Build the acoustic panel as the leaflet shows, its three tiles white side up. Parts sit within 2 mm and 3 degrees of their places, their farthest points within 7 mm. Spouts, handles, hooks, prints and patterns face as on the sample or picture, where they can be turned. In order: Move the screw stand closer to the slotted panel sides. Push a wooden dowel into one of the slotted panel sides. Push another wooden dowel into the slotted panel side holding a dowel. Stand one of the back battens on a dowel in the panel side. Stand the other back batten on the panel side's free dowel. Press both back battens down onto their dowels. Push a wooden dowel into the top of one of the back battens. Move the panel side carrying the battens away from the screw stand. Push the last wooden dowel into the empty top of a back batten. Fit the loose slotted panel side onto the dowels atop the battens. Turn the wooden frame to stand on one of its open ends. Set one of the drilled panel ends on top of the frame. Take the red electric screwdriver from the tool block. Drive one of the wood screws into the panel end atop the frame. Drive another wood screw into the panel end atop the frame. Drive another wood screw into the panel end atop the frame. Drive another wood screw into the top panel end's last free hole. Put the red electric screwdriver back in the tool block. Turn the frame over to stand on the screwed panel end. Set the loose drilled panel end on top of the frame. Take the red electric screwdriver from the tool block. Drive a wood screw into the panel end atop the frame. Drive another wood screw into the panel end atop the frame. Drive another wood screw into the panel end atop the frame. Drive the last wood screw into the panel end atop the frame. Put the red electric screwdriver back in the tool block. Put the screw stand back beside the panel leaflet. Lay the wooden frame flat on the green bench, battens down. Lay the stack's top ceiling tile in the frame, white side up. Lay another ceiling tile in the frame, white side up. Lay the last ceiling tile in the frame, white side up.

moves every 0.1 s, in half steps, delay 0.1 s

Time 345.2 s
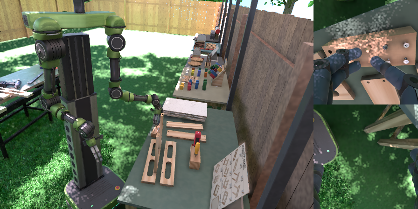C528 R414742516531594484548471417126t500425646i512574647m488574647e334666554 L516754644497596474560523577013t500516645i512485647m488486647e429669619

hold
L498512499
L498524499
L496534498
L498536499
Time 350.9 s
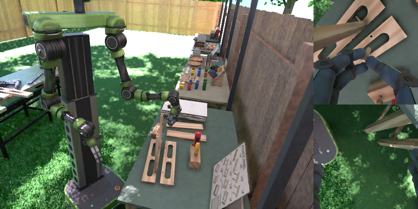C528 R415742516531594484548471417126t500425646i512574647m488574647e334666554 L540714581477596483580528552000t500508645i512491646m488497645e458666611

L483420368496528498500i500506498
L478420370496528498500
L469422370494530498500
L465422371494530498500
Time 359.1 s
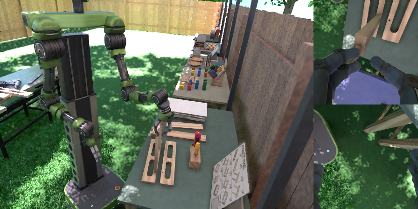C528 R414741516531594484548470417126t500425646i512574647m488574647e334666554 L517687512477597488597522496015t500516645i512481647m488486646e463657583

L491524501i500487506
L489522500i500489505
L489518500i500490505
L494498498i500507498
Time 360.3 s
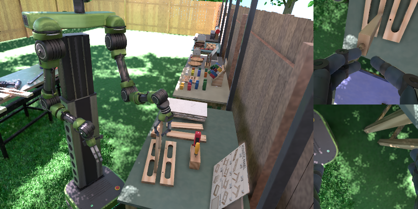C528 R415742515531594484548471417126t500425646i512574647m488574647e334666555 L516687511477597487597522496013t500516645i512486646m488486646e462657583

L498474504
L499466502
L499464502
L499470502
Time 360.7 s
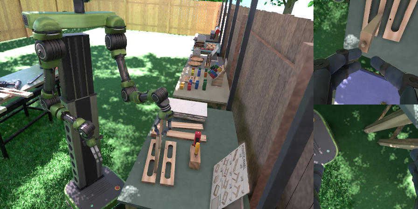C528 R414741516531594484548471417126t500425646i512574647m488574647e334665555 L516682511477597487597522496013t500516645i512486646m488486646e462657583

hold
hold
hold
hold
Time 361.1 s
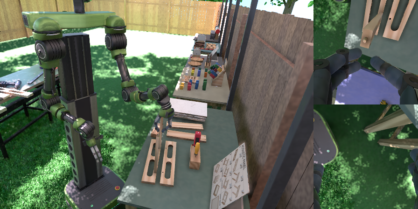C528 R414742516531594484548471417126t500425646i512574647m488574647e334665555 L516680511477597487597522496013t500516645i512486646m488486646e463656582

L497500503494500498500t500505500i500495500m500495500
L496500505487500495500t500511500i500488500m500488500
L492502508477502488500
L490502513467502484500t500507500
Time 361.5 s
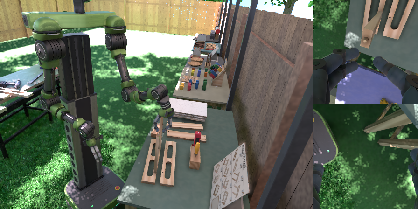C528 R414742515531594484548471417126t500425646i512574647m488574647e334665555 L516680511480596482598520495030t500524645i512477646m488477646e461658584

L486504518460502481500
L485506522456502480500
L485512522456502480500
L485518520460502481500
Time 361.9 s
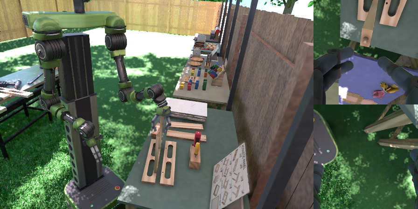C528 R414742516531594484548471417126t500425646i512574647m488574647e334665555 L515681513489592463599508491036t500527645i512474646m488474646e453664596

L488528514469502485500
L492534510479502489500
L495528507
hold
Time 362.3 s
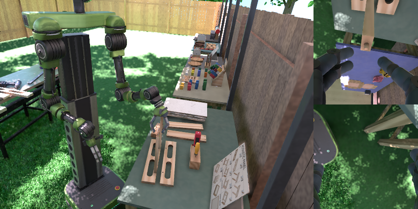C528 R414742516531594484548471417126t500425646i512574647m488574647e334666554 L513686515494587451599500489036t500527645i512474646m488474646e446667605

hold
hold
hold
L497500501
L497502501
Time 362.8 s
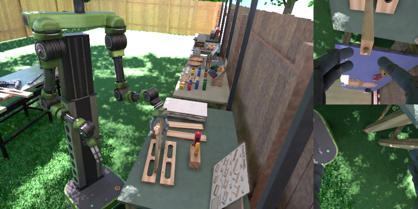C528 R414742516531594484548471417126t500425646i512574647m488574647e334666554 L513687515495586450599500489036t500527645i512474646m488474646e445668606

L497512501
L497524501
L497534501
L499538502
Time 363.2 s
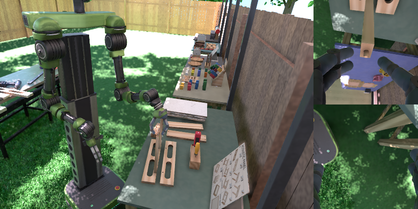C528 R414742516531594484548471417126t500425646i512574647m488574647e334666554 L513689515495587450599500489036t500527645i512474646m488474646e445668607

L499538502
L499534502
L499524502
hold
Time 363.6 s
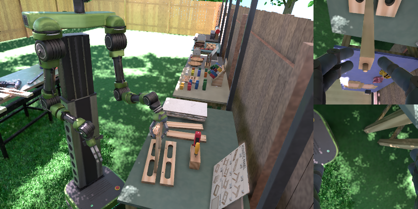C528 R414742516531594484548471417126t500425646i512574647m488574647e334666554 L513695515494587450599500489036t500527645i512474646m488474646e444668608

hold
hold
hold
Lt500496500i500504500m500504500
Lt500488500i500511500m500511500
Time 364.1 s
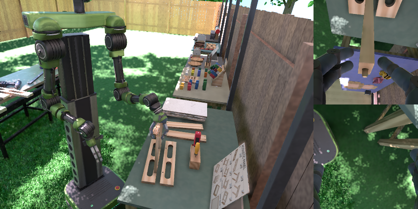C528 R414742516531594484548471417126t500425646i512574647m488574647e334666554 L513696515495586450599500489035t500526645i512474646m488474646e444668608

Lt500488500i500511500m500511500
Lt500492500
Lt500489496i500508498m500508498
Lt500475486i500519491m500520491
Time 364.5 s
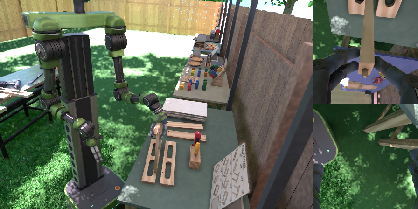C528 R414742516531594484548471417126t500425646i512574647m488574647e334666554 L513696515495587450599500489016t500516646i512484647m488483647e444668608

Lt500463475i500530484m500531484
Lt500464475i500530484m500531483
Lt500463474i500532483m500533482
hold
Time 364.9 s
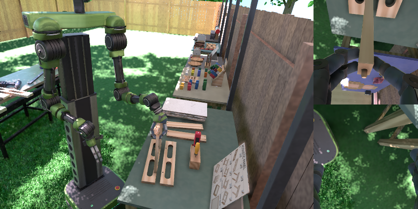C528 R414742516531594484548471417126t500425646i512574647m488574647e334666554 L513696515494587450599500489012t500514644i512485646m488484646e444668608

L497496503500498500500
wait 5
L499496502
L499494502
hold
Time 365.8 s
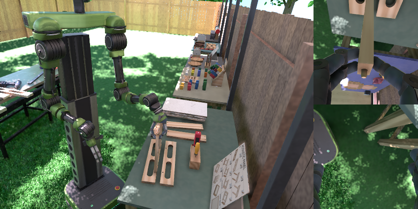C528 R414742516531594484548471417126t500425646i512574647m488574647e334666554 L513696515494587450599500489012t500513644i512485646m488484646e444668608

hold
hold
hold
hold
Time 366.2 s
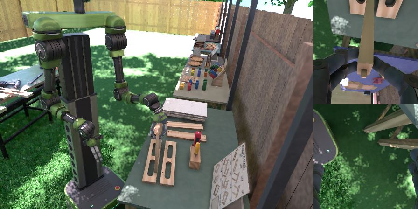C528 R415742516531594484548471417126t500425646i512574647m488574647e334666554 L513696515494587450599500489012t500513644i512485646m488484646e444668608

Lt500472483i500525488m500526488
Lt500490496i500509497m500509497
Lt500501500i500499500m500499500
Lt500502500i500498500m500498500
Lt500502500i500497500m500497500
Lt500503500i500496500m500496500
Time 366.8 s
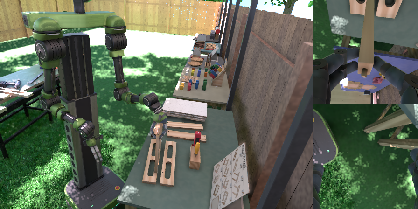C528 R414742516531594484548471417126t500425646i512574647m488574647e334665554 L513695515495587450599500489017t500517644i512483646m488482646e444668608

Lt500509500i500492500m500493500
Lt500510500
Lt500510500
Lt500504501
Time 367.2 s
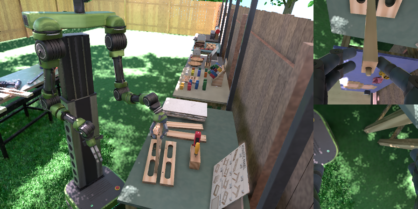C528 R414742516531594484548471417126t500425646i512574647m488574647e334666554 L513695515495587450599500489035t500527645i512475646m488476646e444668608

Lt500500501m500499501
hold
Lm500499500
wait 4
L497500501
hold
hold
L499480502
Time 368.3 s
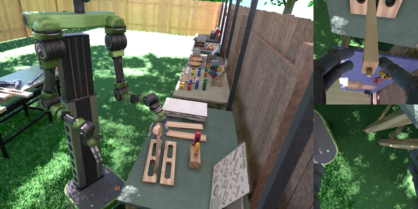C528 R414742516531594484548471417126t500425646i512574647m488574647e334666554 L513695515495587450599500489036t500527646i512474646m488474646e444668608

L499462502
L499446502
L499446502
L497458501
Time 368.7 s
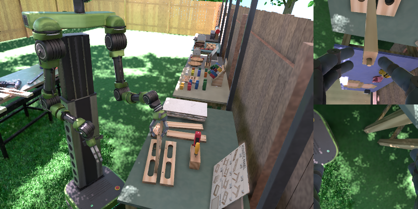C528 R414742516531594484548471417126t500425646i512574647m488574647e334666554 L513689515495587450599500489036t500527646i512474646m488474646e445668607

hold
hold
hold
hold
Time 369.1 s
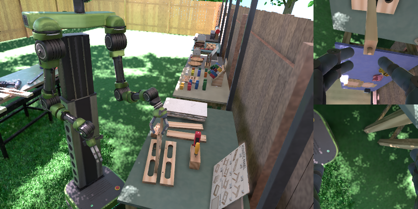C528 R414742516531594484548471417126t500425646i512574647m488574647e334666554 L513686515495587450599500489036t500527646i512474646m488474646e445668606

hold
L503492519506500500500t500508500i500491500m500491500
L508490538513498501500t500517500i500482500m500483500
L510500569519496501500t500524500i500475500m500476500
L511522589523496503500t500527500i500473500m500473500
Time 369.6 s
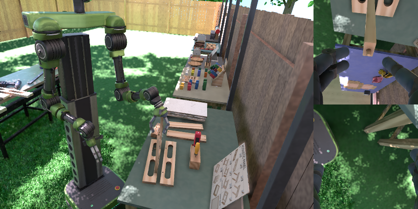C528 R414742515531594484548471417126t500425646i512574647m488574647e334666554 L514686521495589455600501491074t500546646i512455647m488455647e446668606

L502560590523498501500
L492594572524500499500i500489500
L482616544521502496500
L477620523519504495500
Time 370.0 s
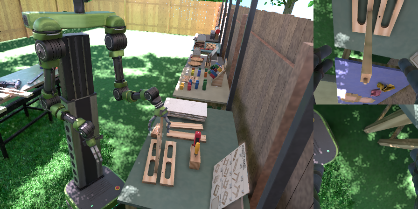C528 R414742516531594484548471417126t500425646i512574647m488574647e334666554 L514699531495594466600502491103t500561646i512440647m488441647e442669611

L478602506518504494500
L481576499515504495500
L488546497510502496500
L492524499
